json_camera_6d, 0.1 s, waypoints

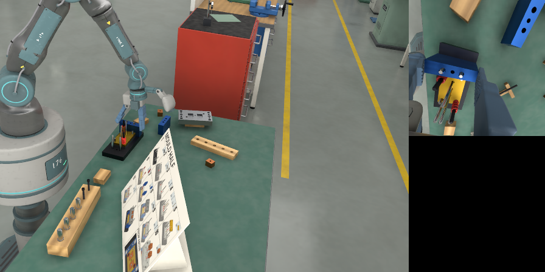R -263 -39 1617, -1 86 51, 96 15 -22, 89. Base. Camera 924, 11 -84 -53
{"arm": {"position": [-0.263, -0.039, 1.617], "rotation": [0.269, -0.491, 0.829, 0.963, 0.149, -0.224], "gripper": 0.089}, "base": [0.000, 0.000, 0.000]}

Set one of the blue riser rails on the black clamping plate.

{"arm": {"position": [-0.265, -0.027, 1.623], "rotation": [0.280, -0.486, 0.828, 0.960, 0.147, -0.238], "gripper": 0.080}, "base": [0.000, 0.000, 0.000]}
